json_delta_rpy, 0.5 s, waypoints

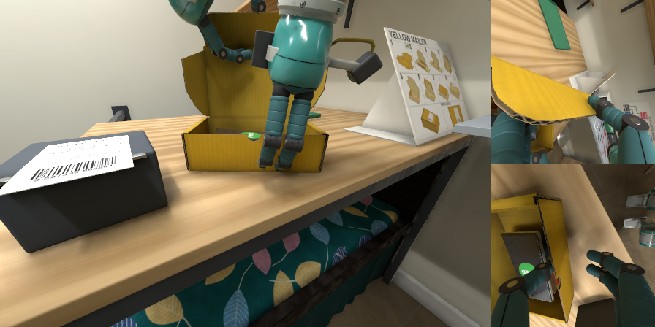R 430 -38 893, 24 13 -96, -97 7 -24, 42, tips 0 -31 146, 12 28 147, -12 28 146. L 573 -10 1058, 57 -71 -41, -9 -55 83, 42, tips 0 31 145, 12 -31 146, -12 -26 146. Base. Head 0 25. Camera 192 0 979, 91 0 -42, 0 -100 0

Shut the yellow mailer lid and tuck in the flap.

{"right": {"position": {"x": -0.5, "y": 0.1, "z": -0.6}, "rotation": {"roll": 0.0, "pitch": 0.1, "yaw": 0.0}, "grip": 0.21, "thumb": {"thumb_x": 0.0, "thumb_y": 5.3, "thumb_z": -0.8}, "index": {"index_x": 0.0, "index_y": 0.1, "index_z": -0.8}, "middle": {"middle_x": 0.0, "middle_y": 0.3, "middle_z": 0.1}}, "left": {"position": {"x": -6.3, "y": 6.1, "z": -24.1}, "rotation": {"roll": 12.4, "pitch": -13.5, "yaw": -9.3}, "grip": 0.35, "thumb": {"thumb_x": 0.0, "thumb_y": -0.4, "thumb_z": -0.2}, "index": {"index_x": 0.0, "index_y": 0.0, "index_z": -0.2}, "middle": {"middle_x": 0.0, "middle_y": -2.4, "middle_z": 0.6}}}
